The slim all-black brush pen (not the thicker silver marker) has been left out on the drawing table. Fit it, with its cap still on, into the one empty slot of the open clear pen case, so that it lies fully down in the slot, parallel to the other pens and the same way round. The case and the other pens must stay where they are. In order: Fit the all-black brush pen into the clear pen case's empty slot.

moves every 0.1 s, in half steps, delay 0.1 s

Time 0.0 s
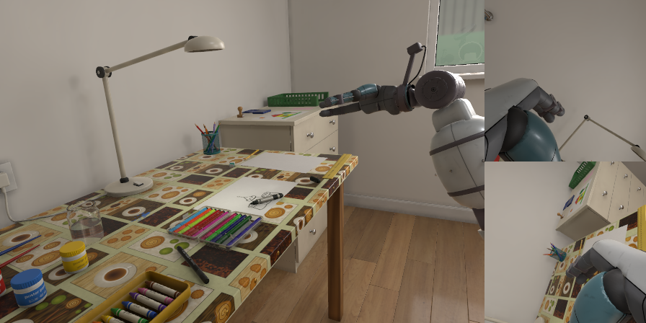C516 R557525466401510512514523596119t521486652i530630654m506630655e634610375 L429513317543506590585530457119t521513652i530370654m506370654e479601196

hold
Ri499500500m500498500
Ri497500500m500476498
Ri494500500m501446482
Ri493500499m502434454
Rm502454449
Rm502481465
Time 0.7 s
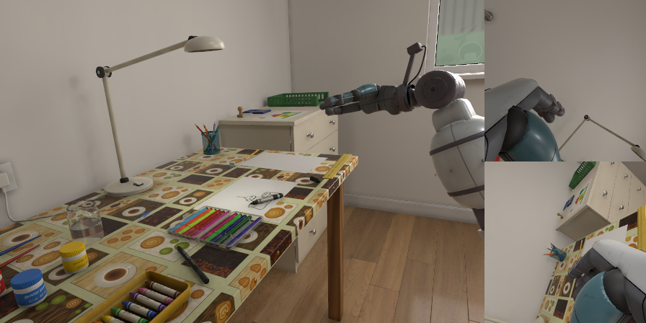C516 R557525466401510512514523596101t521486652i525629653m506587644e634610375 L429513317543506590585530457119t521513652i530370654m506370654e479601196

Rm501495486
Rm500498492
Ri499499500m500500494
R493504492508496498500t500503501i499496501
R483508477522488494500t500507501i500494500
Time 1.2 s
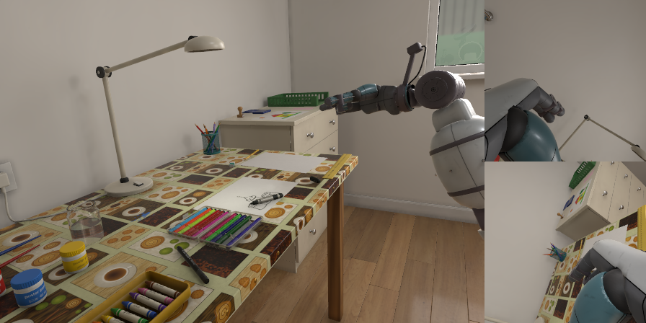C516 R557525466401510512514523596083t521486652i522624654m508554594e634610375 L429513317543506590585530457119t521513652i530370654m506370654e479601196

R473512466530482492500t500510501i500493499
R470512463533480491500t500510500i500492499
R472514464533480491500t500510500i500492499
R472516464533482491500t500510500i500491500
R472518464533482491500t500511500i500490495
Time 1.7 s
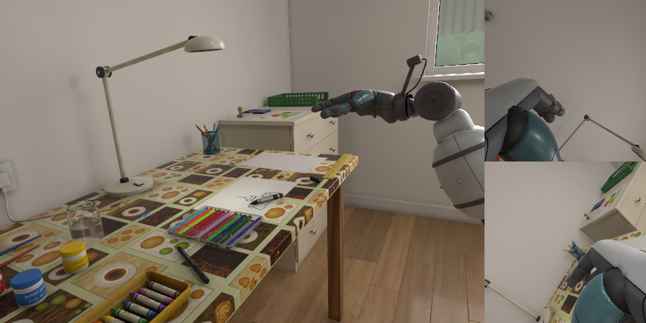C516 R550528458401516501501498600063t522500653i521611654m508555593e638612368 L429513317543506590585530457119t521513652i530370654m506370654e479601196

R472516464533480491500t500510499i501490490
R472518464533480491500t500510493i502490485
R471518465533480491500t502511485i503491486e515500486
R470520463533480491500t502510482i502491491
R470520463533480491500t502507487i502491496
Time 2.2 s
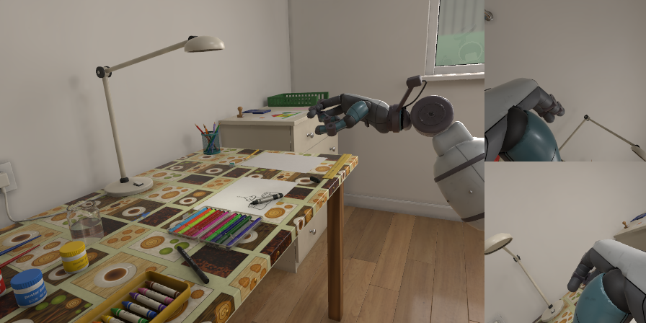C516 R543533448404526491483469594035t523518646i524593639m508555593e643612362 L429513317543507590585530457119t521513652i530370654m506370654e479601196

R470522463533480491500t500507494i501494499
R472522464533480491500t500508498i501495500
R470522463533480491500t500509500i500496501
R470524463534480489500t500505500i499500500
R470524463534480489500t501501499i501493498m500500498e504496505
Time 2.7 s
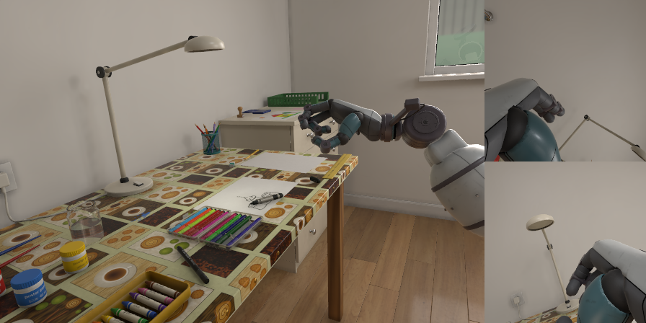C516 R536539438409538485465446576017t524531633i526583635m508555593e647611361 L429513317543507590585530457119t521513652i530370654m506370654e479601196

R470524463531482490500t500497500i500499500m500499500e502498505
R470526463531480490500t500501500e501498507
R471528461533480491500t500503499i500498499m500499500e504496509
R471528461533480491500t501510497i502491496m500500497e503494511
R470528460534480489500t500501500i500501500m500501500e502494513
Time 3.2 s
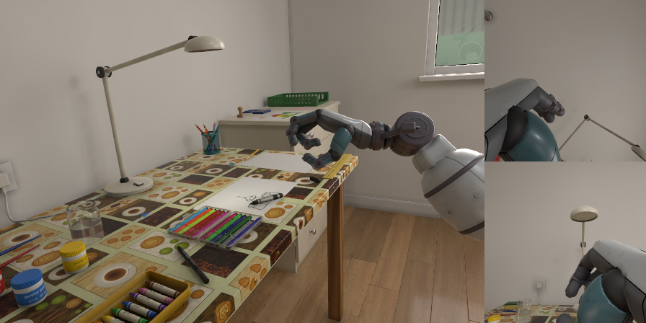C516 R528546429416551483448431550013t524533633i526580635m508554593e648610362 L429513317543506590585530457119t521513652i530370654m506370654e479601196

R469528462534480489500i499505502
R470530460531480490500
R471532461531482490500m500500501
R471532461533482491500
R471534461534480489500
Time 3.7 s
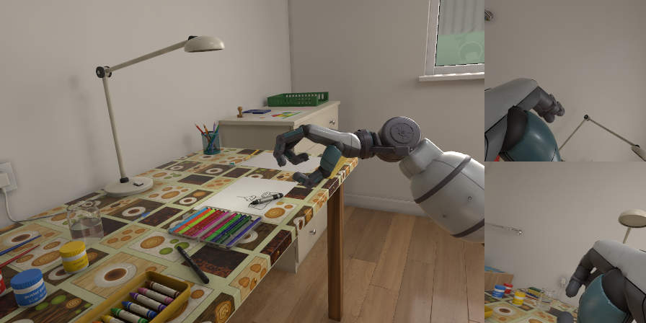C516 R521555418423563487436426519013t525535633i526582635m508555593e649608366 L429513317543507590585530457119t521513652i530370654m506370654e479601196

R471536461532480488500
R477526471523486492500
R490512485511492497500
hold
hold
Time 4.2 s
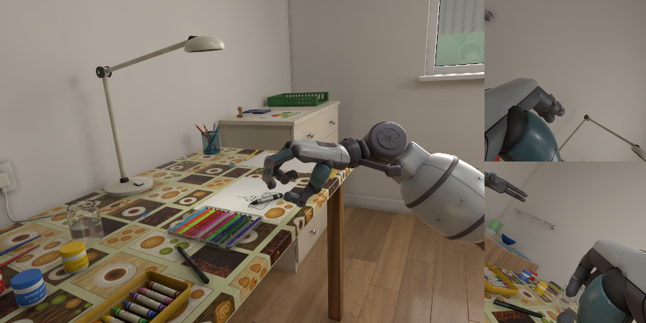C516 R515562411429570493430429493013t524535633i526582635m508554593e649606370 L429513317543507590585530457119t521513652i530370654m506370654e479601196

R496500500
R470504492502498492500
R441508483506496485500e468484560
R415510475507494479500e449476586
R401512472509492475500e432468601
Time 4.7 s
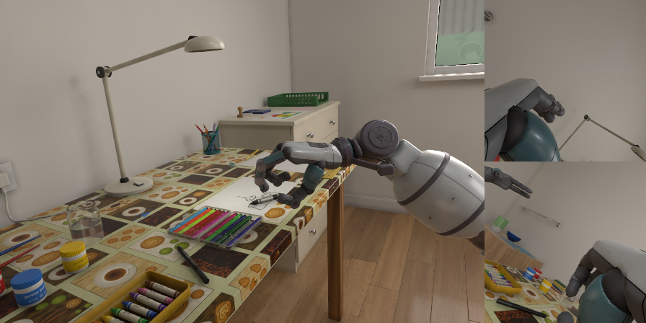C516 R509563409433574493426433490013t524535633i526582635m508554593e646604376 L429513317543507590585530457119t521513652i530370654m506370654e479601196

R396516469511490472500e415458611
R394518468510490469500e409442617
R402522470510488466500
R413522474510488466500
R423526477509488468500
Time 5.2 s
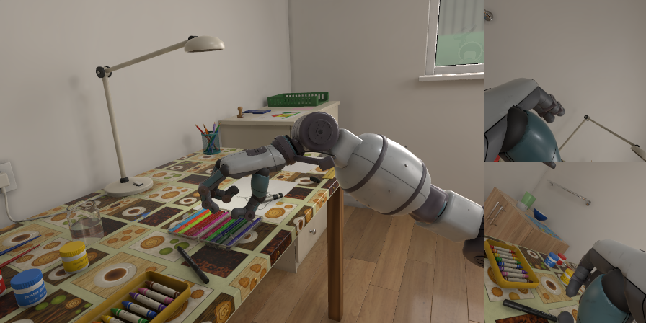C516 R484568401456590495413456478013t524535633i526582635m508554593e625592404 L429513317543507590585530457119t521513652i530370654m506370654e479601196

R431528480509488468500
R444532482507486467500
R455534486505486466500
R468536491505486466500
R478536494504486468500
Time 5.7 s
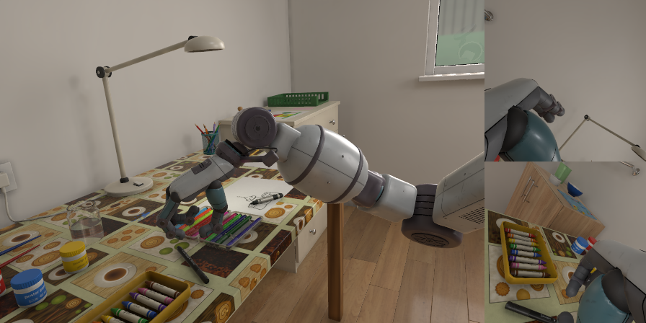C516 R469577397485599498407485466013t524535633i526582635m508554593e598584415 L429513317543507590585530457119t521513652i530370654m506370654e479601196

R489522496502492480500
R497508498
hold
hold
R503516502
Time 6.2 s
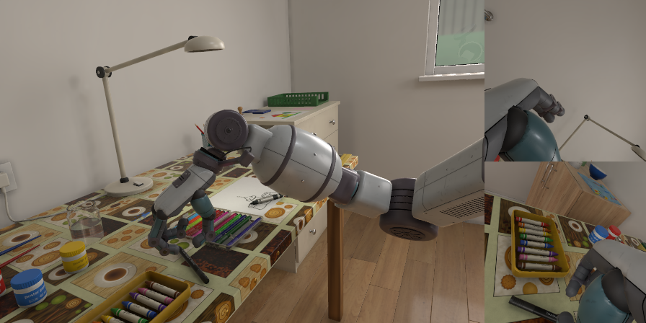C516 R467582396500600500408500460013t524535633i526582635m508554593e589581417 L429513317543507590585530457119t521513652i530370654m506370654e479601196

R505532503500504500500
R505538503
R502532501
R500526500
R500520500
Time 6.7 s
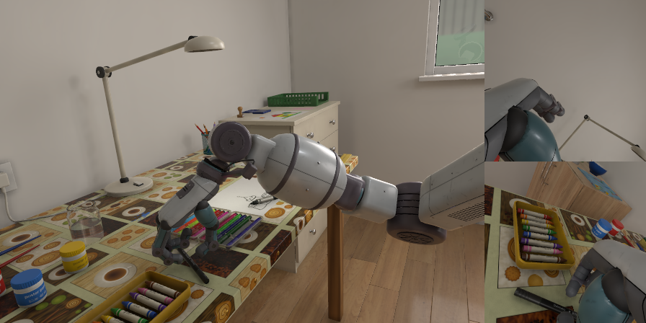C516 R468589397500600500408500461013t524535633i526582635m508554593e592583416 L429513317543507590585530457119t521513652i530370654m506370654e479601196

R500512500
hold
hold
hold
R501502498
R500506500
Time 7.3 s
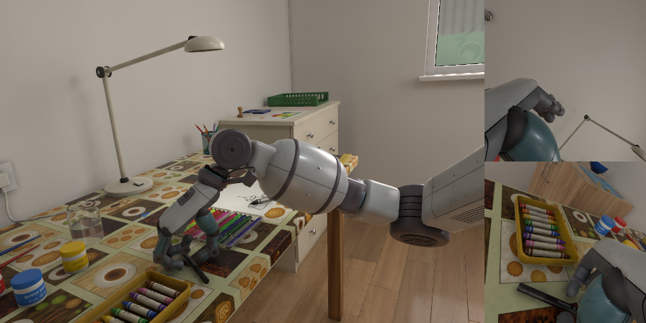C516 R468591397500600500408500461013t524535633i526582635m508554593e593584415 L429513317543506590585530457119t521513652i530370654m506370654e479601196

R500506500
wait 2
Rt500503501i500497501
Rt500505501i501496501
Rt500504500
Rt500503500i501496501
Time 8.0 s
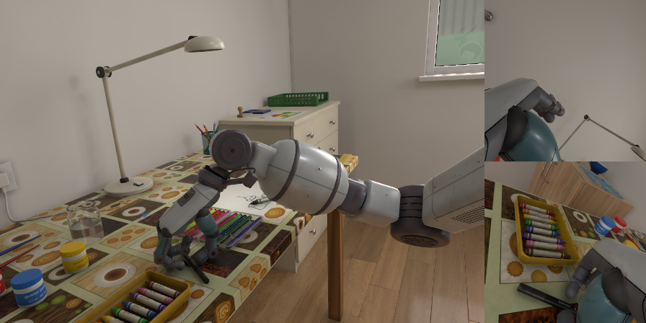C516 R468592396499600500408499461008t524538634i526578635m508554593e593584415 L429513317543506590585530457119t521513652i530370654m506370654e479601196

Ri500496501
Rt500502500i500496501
Rt500503499i500495500
Rt499504499i500495500
Ri500496501
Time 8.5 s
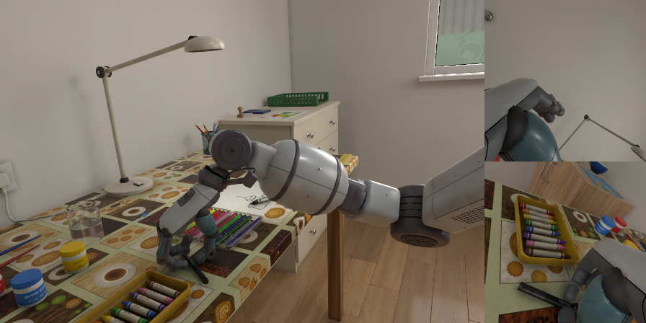C516 R468592396500600500408499461002t524541633i527573635m508554593e593584415 L429513317543506590585530457119t521513652i530370654m506370654e479601196

Rt500499500i500501500
Rt501501499i500499499m500500498
Rt501502499i500498499m500499496
R500498500
R500488500m500500496
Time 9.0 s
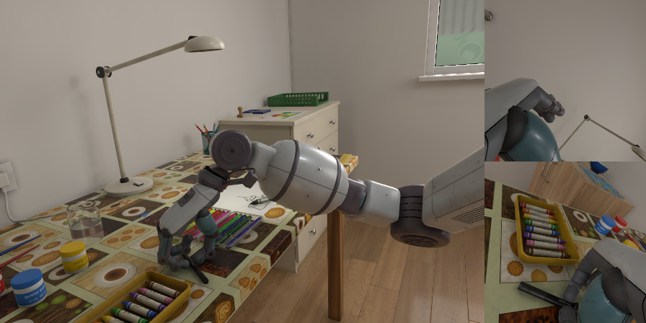C516 R468592396500600500408499461000t524543633i527570634m509554590e593584415 L429513317543506590585530457119t521513652i530370654m506370654e479601196

R500480500t500503499i500497499m500500496
R500474500m500500496
R500474500m500500496
R500472500m500500496
R500478500t501503499
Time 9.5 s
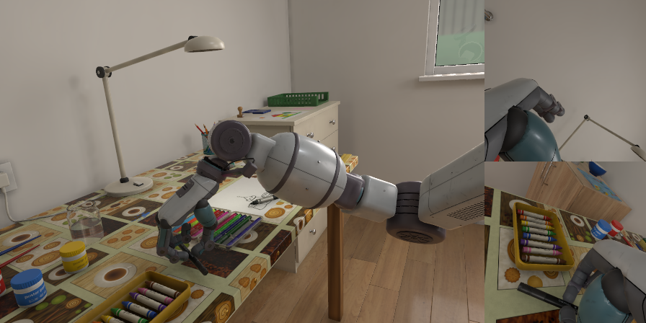C516 R468586396500600500408500461000t524543633i527569635m509554584e592582416 L429513317543506590585530457119t521513652i530370654m506370654e479601196

R500488500m500501498
hold
hold
R507488508500514500500
R514476517500530500500
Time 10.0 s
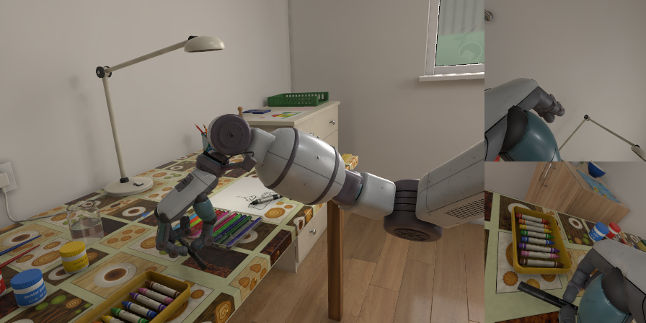C516 R468584396500600500407500462000t524543633i527569635m509555581e591581417 L429513317543506590585530457119t521513652i530370654m506370654e479601196

R520472525500538500500
R525476530500538500500e526500503
R531482535502538501500e531498502
R535486540503538499500
R537490544501536498500
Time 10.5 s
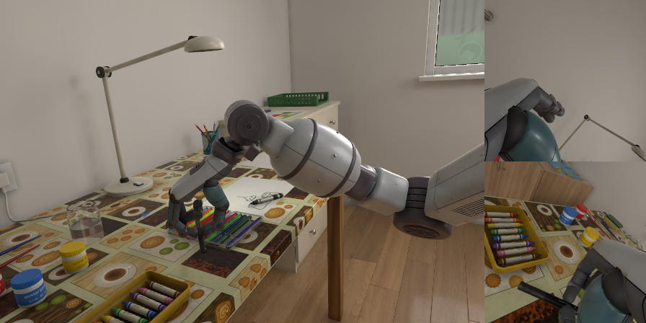C516 R473578403500600500400499491000t524543633i527569635m509555581e597581418 L429513317543506590585530457119t521513652i530370654m506370654e479601196

R539494545500536500500
R540498548500538500500
R539502545501538498500
R537506544501536498500
R535510540503536499500
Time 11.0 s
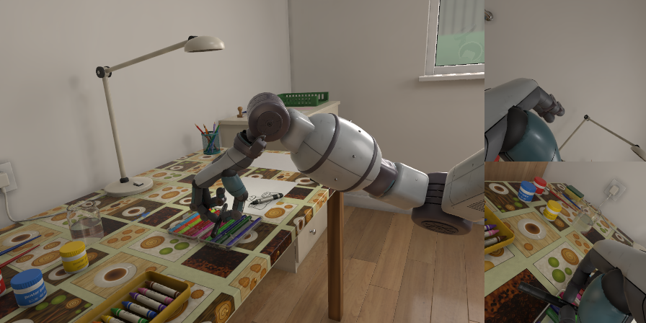C516 R484577416500600499404500528000t524543633i527569635m509555581e608579418 L429513317543506590585530457119t521513652i530370654m506370654e479601196

R533514539503538499500 L500500500
R529518535501538498500
R522522526500538500500
R517524519500534500500
R510516510501522498500
